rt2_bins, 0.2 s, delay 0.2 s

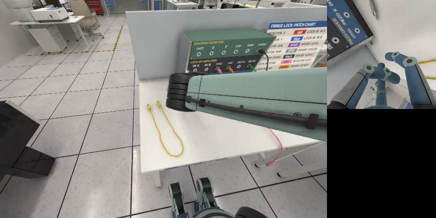R 454 75 951, 72 -21 -66, -19 86 -47, 26, tips 0 29 108, 15 9 147, -15 8 147. Base. Head -9 49. Camera 96 198 1276, 65 -10 -75, -15 -99 0

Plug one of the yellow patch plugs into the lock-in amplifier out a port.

0 126 145 121 97 133 179 207 128 128 128 128 128 128 128 128 128 128 128 128 128 128
